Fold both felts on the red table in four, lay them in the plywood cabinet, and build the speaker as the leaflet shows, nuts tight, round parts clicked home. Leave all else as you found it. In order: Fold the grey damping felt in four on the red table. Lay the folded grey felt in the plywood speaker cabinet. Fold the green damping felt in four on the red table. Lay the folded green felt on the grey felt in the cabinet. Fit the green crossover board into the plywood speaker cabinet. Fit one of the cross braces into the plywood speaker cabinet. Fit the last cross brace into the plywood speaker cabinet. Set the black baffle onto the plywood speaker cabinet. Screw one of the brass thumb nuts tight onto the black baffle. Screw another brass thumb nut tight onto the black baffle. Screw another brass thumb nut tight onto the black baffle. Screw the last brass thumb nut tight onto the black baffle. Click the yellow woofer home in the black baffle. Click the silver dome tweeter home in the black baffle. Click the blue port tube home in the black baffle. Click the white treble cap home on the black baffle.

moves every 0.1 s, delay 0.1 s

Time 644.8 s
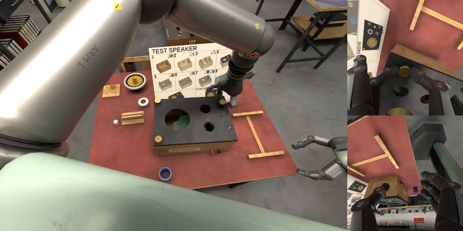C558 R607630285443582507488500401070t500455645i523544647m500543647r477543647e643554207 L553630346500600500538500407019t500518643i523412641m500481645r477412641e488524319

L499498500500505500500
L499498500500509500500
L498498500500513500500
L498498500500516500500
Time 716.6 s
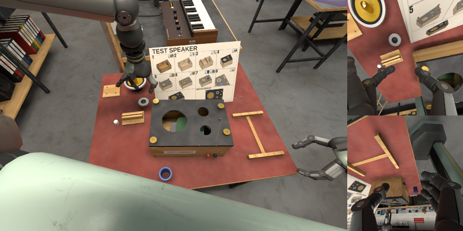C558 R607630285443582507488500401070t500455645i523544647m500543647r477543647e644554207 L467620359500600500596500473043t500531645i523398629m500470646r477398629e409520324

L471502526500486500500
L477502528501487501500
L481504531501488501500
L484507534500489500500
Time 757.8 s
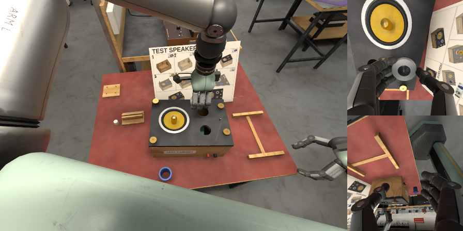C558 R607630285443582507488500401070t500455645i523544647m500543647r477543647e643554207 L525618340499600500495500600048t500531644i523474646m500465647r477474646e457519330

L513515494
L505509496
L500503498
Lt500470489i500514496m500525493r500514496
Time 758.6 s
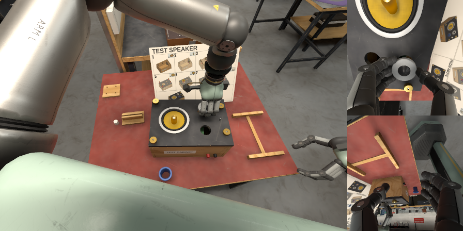C558 R607630285443582507488500401070t500455645i523544647m500543647r477543647e643554207 L532624337500600500495500600048t500531644i523474646m500465647r477474646e464524330

L495499500
L496500500
L498501499
L499501499
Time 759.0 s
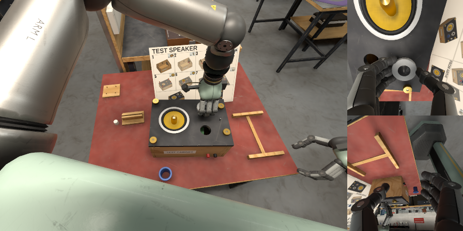C558 R607630285443582507488500401070t500455645i523544647m500543647r477543647e643554207 L531625338500600500495500600048t500531644i523474646m500465647r477474646e463524330

L499500499
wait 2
L498500499
L498502499
L499503499
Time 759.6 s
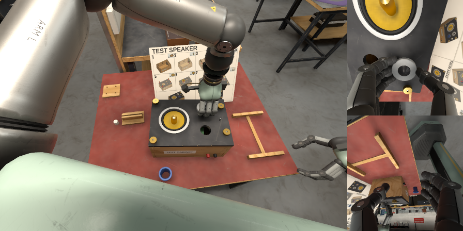C558 R607630285443582507488500401070t500455645i523544647m500543647r477543647e643554207 L531625338500600500495500600048t500531644i523474646m500465647r477474646e463524330

L498504499
L498505499
L498505500
L498503500
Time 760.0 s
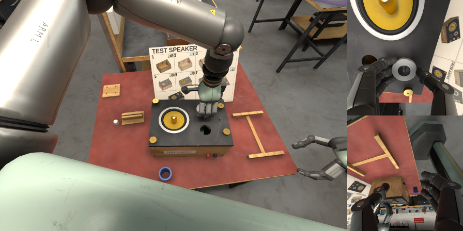C558 R607630285443582507488500401070t500455645i523544647m500543647r477543647e643554207 L531627337500600500495500600048t500531644i523474646m500465646r477474646e463526331

L498502499
L498501499
L498501500
hold
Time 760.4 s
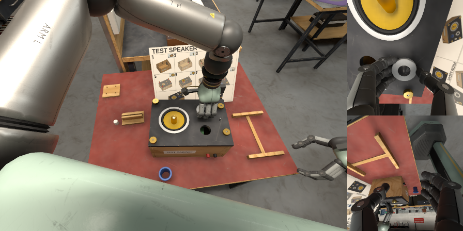C558 R607630285443582507488500401070t500455645i523544647m500543647r477543647e643554207 L531629337500600500495500600048t500531644i523474646m500465646r477474646e463527331

hold
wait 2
L498500499
hold
Li500513497
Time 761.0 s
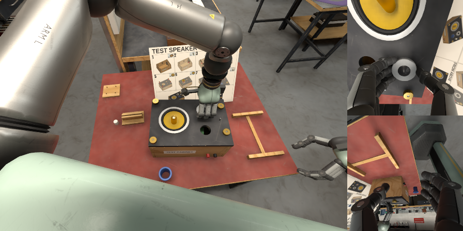C558 R607630285443582507488500401070t500455645i523544647m500543647r477543647e643554207 L531629337500600500495500600048t500531644i523474646m500465646r477474646e463527331

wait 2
L498500500t500484496i500507498m500513497r500507498
Lt500499500i500500499m500501500r500501500
Lt500501500i500499500m500499500r500499500
hold
Lt500500499i500499500r500500499
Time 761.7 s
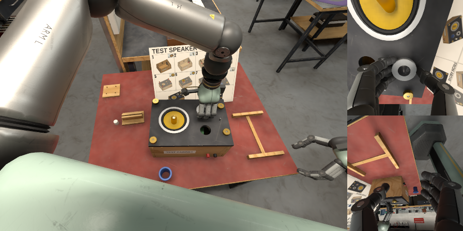C558 R607630285443582507488500401070t500455645i523544647m500543647r477543647e643554207 L531629338500600499495501600052t500533645i523473646m500464646r477472646e463527331

Lt500501500i500499500m500499500r500499500
Lt500504500i500494500m500495500r500496500
Lt500509500i500488500m500491500r500488500
Lt500512500i500486500m500486500r500482500
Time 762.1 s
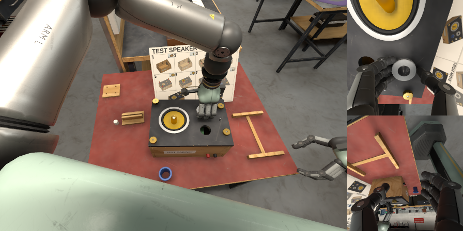C558 R607630285443582507488500401070t500455645i523544647m500543647r477543647e643554207 L531629338500600499495501600055t500535644i523471646m500463646r477470646e463527331

Lt500509501i500489501m500486500r500482500
Lm500489500r500486500
Lt500502500i500497500r500491499
Li500497500m500503500r500499500
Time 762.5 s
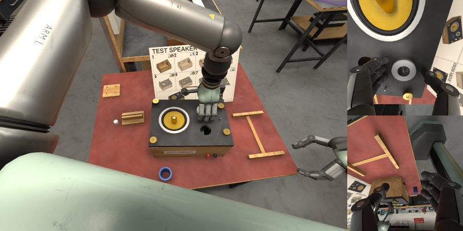C558 R607630285443582507488500401070t500455645i523544647m500543647r477543647e643554207 L531629338500600499495501600080t500545645i523458647m500448646r477451646e463527331

L499499499i500497500m500506500r500506501
L499497499i500497500m500507500r500507501
L499495499m500505500
L499493500i500499500m500504500r500503500
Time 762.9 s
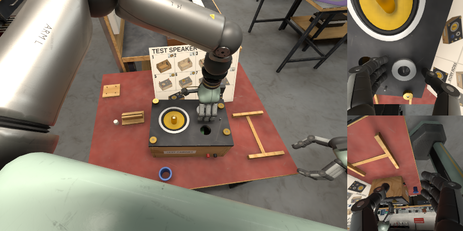C558 R607630285443582507488500401070t500455645i523544647m500543647r477543647e643554207 L531629338500600499495501600076t500546645i523456647m500451646r477453647e463527331

L499491501i500501500m500503500
L499491503i500501500
L498494503
L498497502
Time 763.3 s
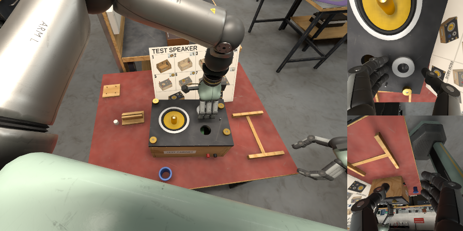C558 R607630285443582507488500401070t500455645i523544647m500543647r477543647e643554207 L531626338500600500495500600073t500546645i523455647m500455646r477455647e463525330

hold
hold
hold
Li500514500m500490500r500515500
Li500509502r500510502
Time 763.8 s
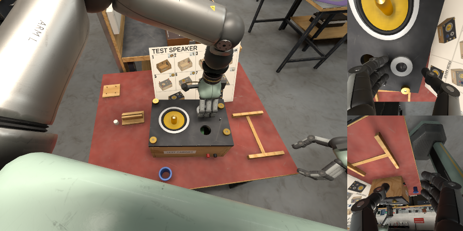C558 R607630285443582507488500401070t500455645i523544647m500543647r477543647e643554207 L531625339500600500495500600073t500546645i523455647m500455646r477455647e462525330

Li500509502r500509502
Li500509502m500497500r500509502
Li500511501r500511501
Li500512500r500512500
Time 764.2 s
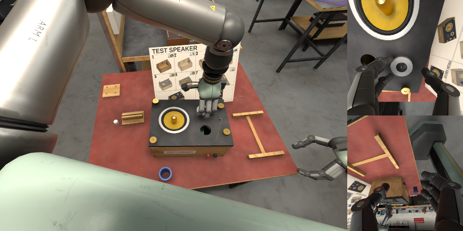C558 R607630285443582507488500401070t500455645i523544647m500543647r477543647e643554207 L531625339500600500495500600082t500546645i523467649m500446647r477468649e463525330

Li500513499r500513499
Li500513499r500513498
Li500513498r500513498
Li500510498
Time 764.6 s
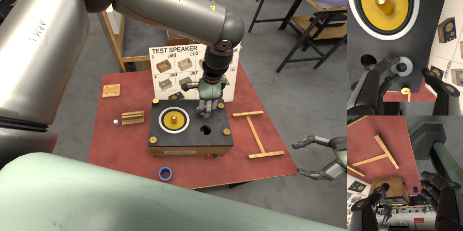C558 R607630285443582507488500401070t500455645i523544647m500543647r477543647e643554207 L531625339500600500495500600083t500546645i523482648m500446647r477483648e462525330

hold
hold
L499500502
L499500503
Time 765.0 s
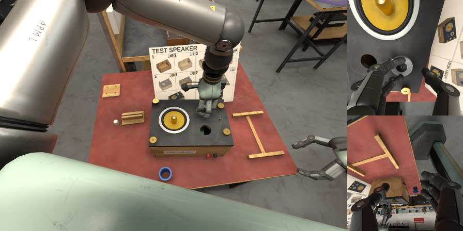C558 R607630285443582507488500401070t500455645i523544647m500543647r477543647e643554207 L531625339500600500495500600083t500546645i523492647m500446647r477491647e463525330

L499501502
L499502500
hold
hold
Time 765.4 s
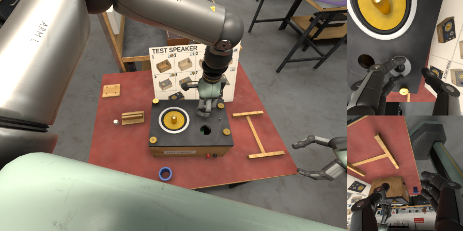C558 R607630285443582507488500401070t500455645i523544647m500543647r477543647e643554207 L531626340500600499495500600083t500546645i523492647m500446647r477492647e463525330

hold
L499500500
L499501500
L499501499
hold
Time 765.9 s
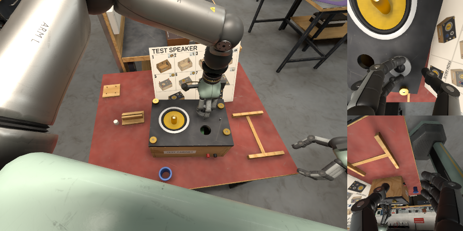C558 R607630285443582507488500401070t500455645i523544647m500543647r477543647e643554207 L531626340500600500495500600083t500546645i523492647m500446647r477492647e463526331

hold
L499502499
L499503499
Li500499501
L498503500r500497501
Li500497502r500496502
hold
Li500496503r500495503
L499504499
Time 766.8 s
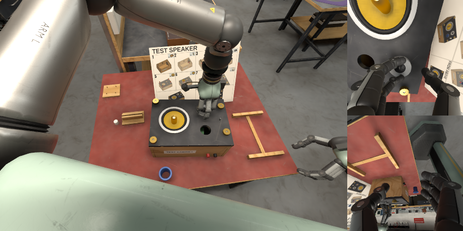C558 R607630285443582507488500401070t500455645i523544647m500543647r477543647e643554208 L531626341500600500495500600083t500546645i523492647m500446647r477492646e463526331

L499506499
hold
Li500499500r500499500
Li500498499
Li500497499
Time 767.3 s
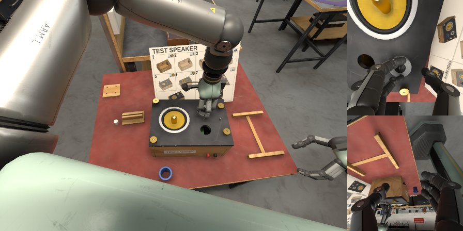C558 R607630285443582507488500401070t500455645i523544647m500543647r477543647e644554208 L531627341500600499495501600083t500546645i523493646m500446647r477493646e463526331

Li500496500r500498501
L498506500i500495502r500497503
L498506500i500495504
L498506500
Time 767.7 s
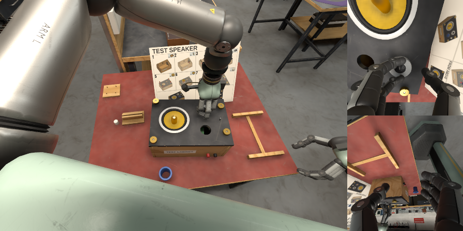C558 R607630285443582507488500401070t500455645i523544647m500543647r477543647e644554208 L531627341500600499495501600083t500546645i523492645m500446647r477493645e463526331

hold
Li500499502r500498501
Lr500497501
Li500498503r500496502
L498508500i500496503r500494503
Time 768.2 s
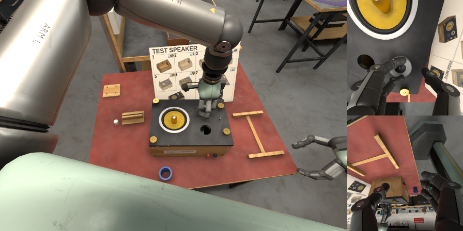C558 R607630285443582507488500401070t500455645i523544647m500543647r477543647e644554208 L531627341500600499495501600083t500546645i523493646m500446647r477493646e463526331

L498509500i500495504r500494504
Li500493504
hold
hold
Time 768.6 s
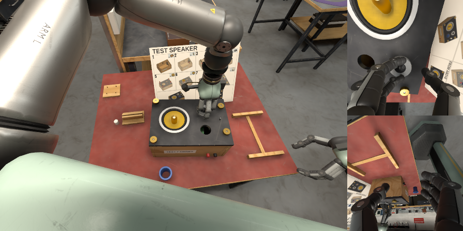C558 R607630285443582507488500401070t500455645i523544647m500543647r477543647e644554208 L531627341500600499495501600083t500546645i523493647m500446647r477493646e464526331

L499511500i500498500r500499500
L499512500r500498500
Li500496500r500497501
Li500494502r500495503
Li500492504r500496504
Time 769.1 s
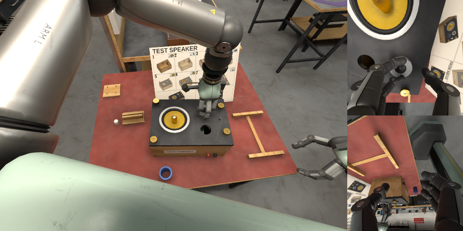C558 R608630286443582507488500401070t500455645i523544647m500543647r477543647e644554209 L531627341500600499495501600083t500546645i523494645m500446647r477494644e464527332

Li500494504r500498503
hold
L498506501
L498502501
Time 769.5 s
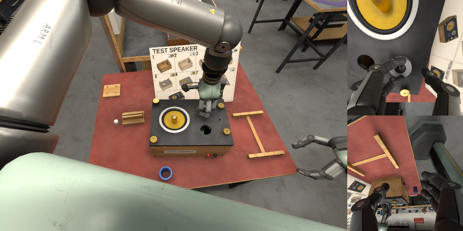C558 R608630286443582507488500401070t500455645i523544647m500543647r477543647e644554209 L531627341501600499495501600083t500546645i523493645m500446647r477493645e464527332

L499499500
L499497499i500500501r500500501
L499496497i500502500
L498495496i500503499r500501500e503494498
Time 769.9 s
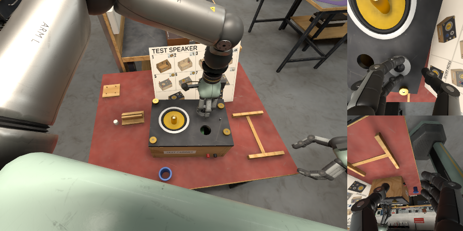C558 R607630285443582507488500401070t500455645i523544647m500543647r477543647e643554207 L531626340500600499495501600083t500546645i523490647m500446647r477491647e463526330

Li500501499
L499498499
hold
hold
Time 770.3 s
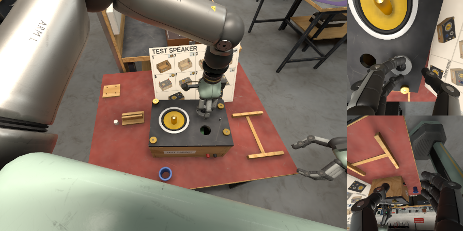C558 R607630285443582507488500401070t500455645i523544647m500543647r477543647e643554207 L531625340500600500495500600083t500546645i523492646m500446647r477492647e463524330

L498500497t500491500i500483501m500519500r500483500
L498500495t500494500i500475500m500516500r500469499
L499499494t500499500i500470500m500508500r500471500
L499499494i500478499r500479499
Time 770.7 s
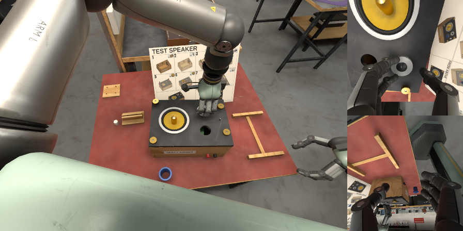C558 R607630285443582507488500401070t500455645i523544647m500543647r477543647e643554207 L531626339500600500495500600064t500541645i523475647m500460647r477472647e463524330

hold
L499500498
Li500498500
Lt500501500
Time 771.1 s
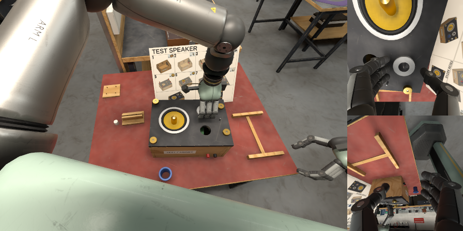C558 R607630285443582507488500401070t500455645i523544647m500543647r477543647e643554207 L531626338500600500495500600067t500543645i523458646m500458647r477458646e463524330

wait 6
L499502499
L499504499
L498506499
L498507499
